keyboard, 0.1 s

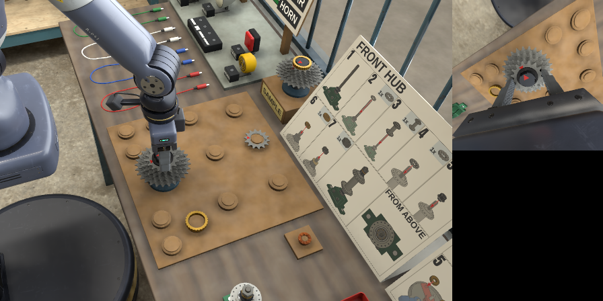R -83 737 592, 0 100 0, -21 0 98, 59. Base. Camera 828, 5 77 63, 100 -7 0

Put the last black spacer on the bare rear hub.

> d10 r9 w6 q1 z16
